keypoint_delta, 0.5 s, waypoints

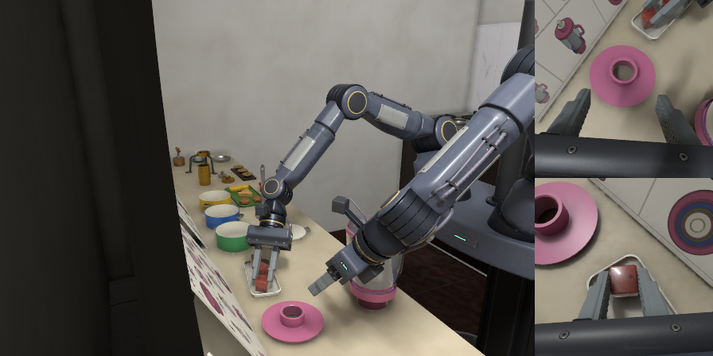R -26 532 853, -19 76 -63, -96 0 29, 29. L 104 425 663, -48 76 43, 67 0 74, 70. Base. Camera 572, -1 31 95, 100 3 0

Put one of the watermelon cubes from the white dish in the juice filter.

R592335477527501505532501486 B500500500
